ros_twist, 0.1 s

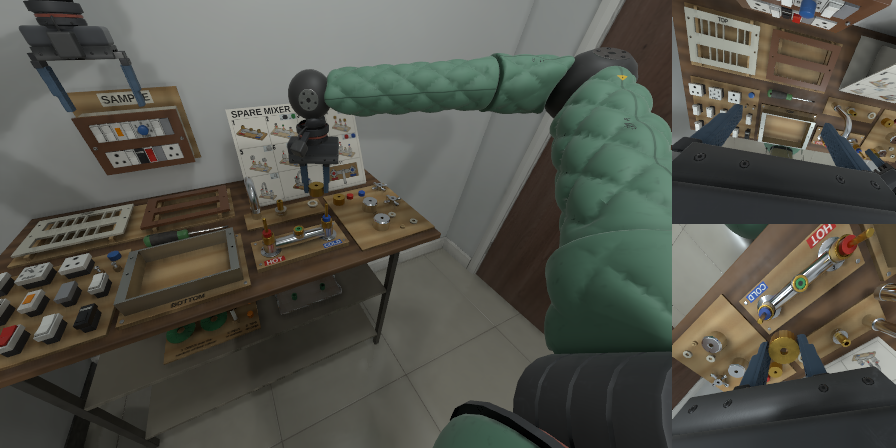R 656 -201 983, 0 -1 -100, 41 91 -1, 38. L 828 185 1176, 0 0 -100, 0 -100 0, 110. Base. Head -23 38. Camera 142 -35 1293, 72 -31 -62, -39 -92 0

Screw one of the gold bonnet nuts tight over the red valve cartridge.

right_twist: {linear: {x: -0.072, y: 0.220, z: 0.023}, angular: {x: -0.01, y: 0.00, z: 0.66}}
right_gripper: {position: 0.026}
left_twist: {linear: {x: 0.000, y: 0.000, z: 0.000}, angular: {x: 0.00, y: 0.00, z: 0.00}}
left_gripper: {position: 0.110}
cmd_vel: {linear: {x: 0.000, y: 0.000}, angular: {z: 0.00}}
head: {pan: 0.00, tilt: 0.00}
